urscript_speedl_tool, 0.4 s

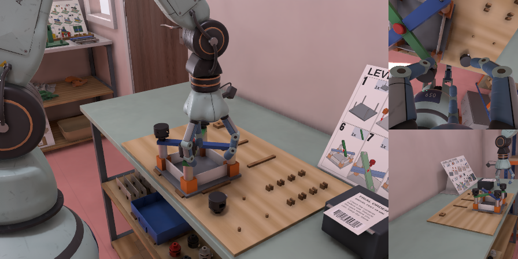R 16 376 684, 0 100 1, 33 1 -94, 77, tips 0 -48 146, 40 23 147, -40 23 146. Base. Camera 517, -1 42 91, 100 3 0

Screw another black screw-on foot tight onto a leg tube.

speedl(in_tool([-0.100, 0.047, 0.001, 0.00, 0.00, 0.00]), a=5)
rq_move(120)
set_thumb([0.000, 0.003, 0.003])
set_index([0.000, 0.000, 0.000])
set_middle([0.000, 0.000, 0.000])
set_base([0.000, 0.000, 0.000])
